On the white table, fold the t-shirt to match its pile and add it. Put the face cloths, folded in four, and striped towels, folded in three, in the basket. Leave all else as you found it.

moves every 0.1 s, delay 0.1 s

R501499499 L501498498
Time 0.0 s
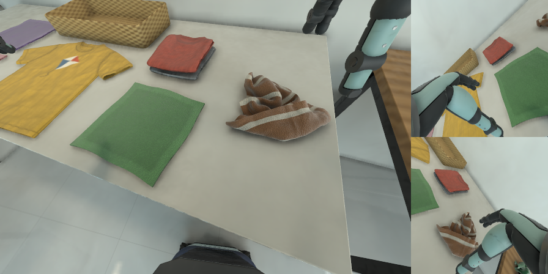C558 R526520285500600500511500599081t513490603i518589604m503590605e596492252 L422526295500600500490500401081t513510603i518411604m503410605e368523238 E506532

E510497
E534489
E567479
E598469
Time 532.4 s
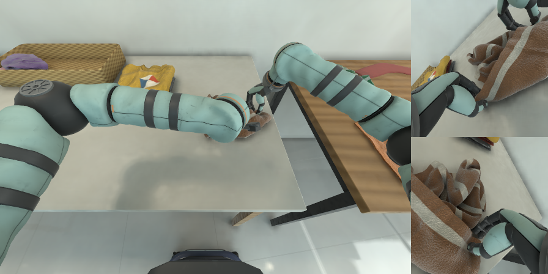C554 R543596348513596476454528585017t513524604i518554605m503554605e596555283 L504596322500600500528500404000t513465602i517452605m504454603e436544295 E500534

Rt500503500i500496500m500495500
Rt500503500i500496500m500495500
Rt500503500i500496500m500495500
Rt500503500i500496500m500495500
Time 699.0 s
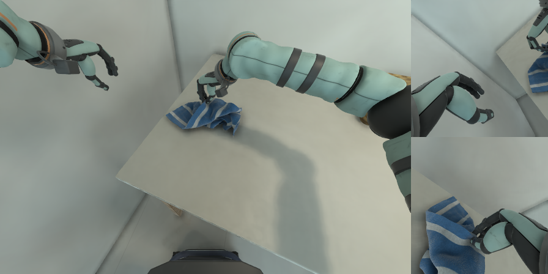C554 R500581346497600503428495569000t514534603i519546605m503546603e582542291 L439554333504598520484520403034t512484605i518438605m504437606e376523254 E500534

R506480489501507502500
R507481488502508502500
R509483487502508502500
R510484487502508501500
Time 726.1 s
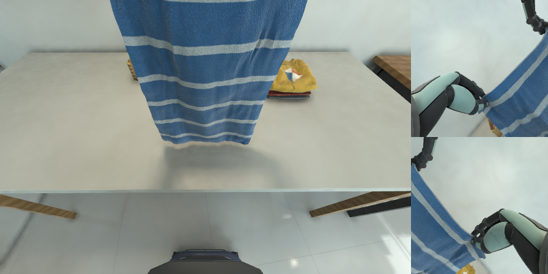C554 R523491311495589544490455589000t512535603i519546605m503546604e595492261 L475491312506590544487545411000t514464604i518452605m504455604e402493263 E500534

R500499496 L500499496499500500500
hold
hold
L500499498
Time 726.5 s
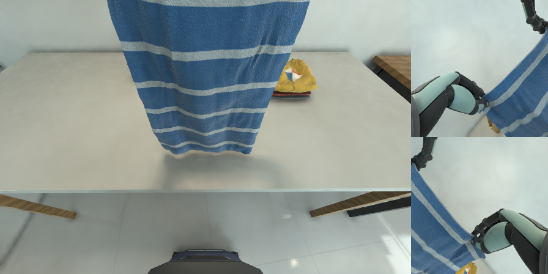C554 R523491310495590543490456589000t512535603i519546605m503546604e595492261 L475491310506590543487543411000t514464604i518452605m504455604e402493263 E500534

hold
hold
hold
hold
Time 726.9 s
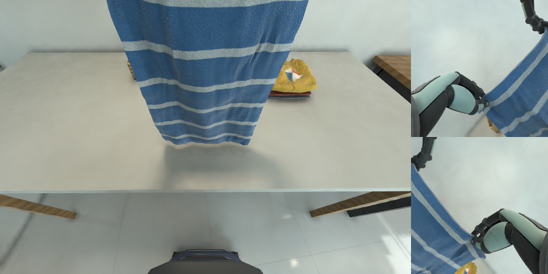C554 R523491310495590543490456589000t512535603i519546605m503546604e595492261 L475491310506590543487543411000t514464604i518452605m504455604e402493263 E500534

hold
R500503501 L500502502
R500507504 L501507505
R501512509 L501513508
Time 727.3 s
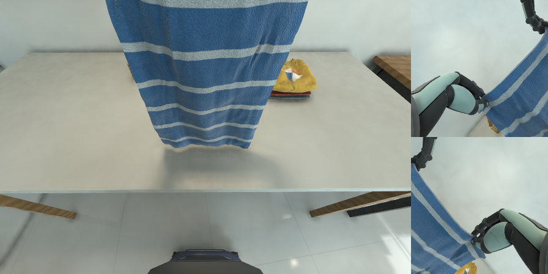C554 R523492311495590543490456589000t512535603i519546605m503546604e596493261 L475492311506590543487543411000t514464604i518452605m504455604e402494264 E500534

R501517512 L501516511
R500520515 L500520515
R500521518 L500522518
R500522520500500499500 L500521520
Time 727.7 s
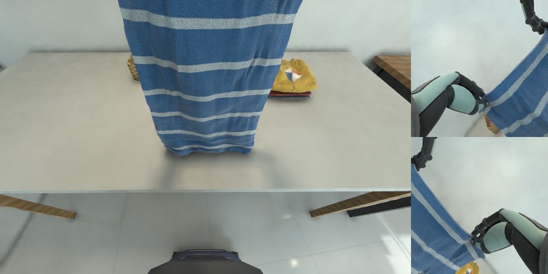C554 R523500317495590543490456589000t512535603i519546605m503546604e597498265 L475501317506590543487543411000t514464604i518452605m504455604e401499267 E500534

R500521521 L500520521
R500520521 L500520521
R501520522 L501520522
R501519523 L501519523
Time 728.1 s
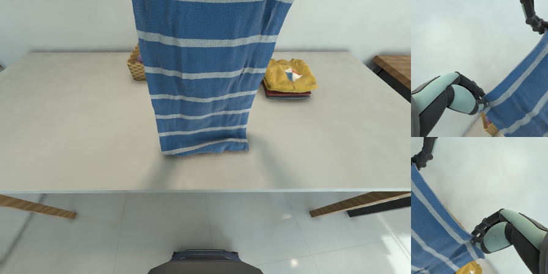C554 R523510327496590543489457590000t512535603i519546605m503546604e597504270 L476510327506590543487543411000t514464604i518452605m504455604e401505272 E500534

R500518523 L500519523
R500519523 L500519523
R500519523 L500519523
R500518522 L500518523
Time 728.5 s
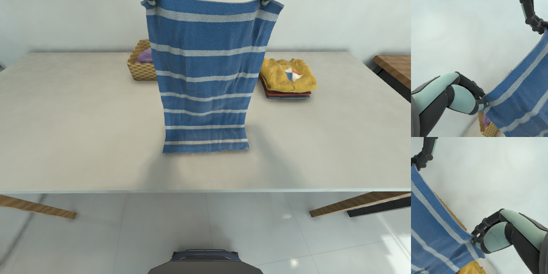C554 R524520338496590543489457590000t512535603i519546605m503546604e597510275 L476520338506590543487543411000t514464604i518452605m504455604e402511277 E500534

R500518522501500501500 L500518522502500500500
R500519522502500501500 L500519522
R501519523502500500500 L500519522
R501519523 L500519523502500499500
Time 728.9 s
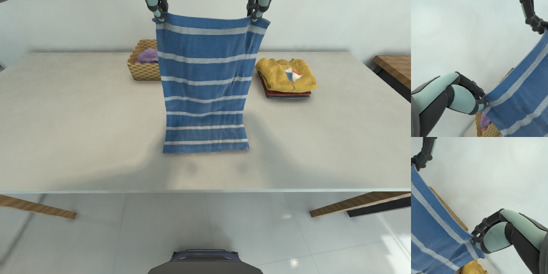C554 R524527347495590544490456589000t512535603i519546605m503546604e596515278 L476527348506590544487544411000t514464604i518452605m504455604e403516280 E500534

R500519522502500500500 L500519523
R500519522 L500518523502500500500
R500518523502500501500 L500518523
R500518523 L500518523502500500500
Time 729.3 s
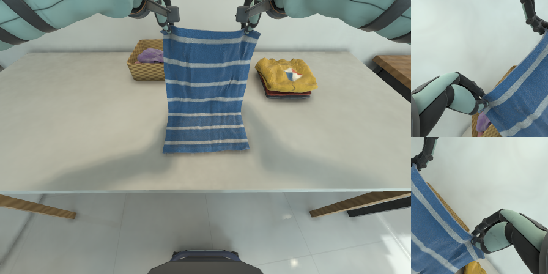C554 R524538359495589546489454588000t512535603i519546605m503546604e593523283 L476538360506589546488546412000t514464604i518452605m504455604e406525285 E500534

R501518523502500500500 L500518523
R501517523503500500500e491513508 L501517523502501499500
R500517524 L500517523503500499500
R500517524503500500500 L500517523503500500500
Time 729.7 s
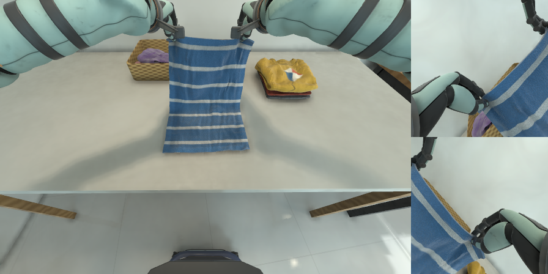C554 R524546370495588548490452587000t512535603i519546605m503546604e589529286 L476546371507588548487548413000t514464604i518452605m504455604e409531288 E500534

R500517523503500500500 L500517524503500500500
R501517524503500501500 L500516524503500499500e514512507
R501516524504500501500 L500516524504500499500e515511507
R500516524 L501516524
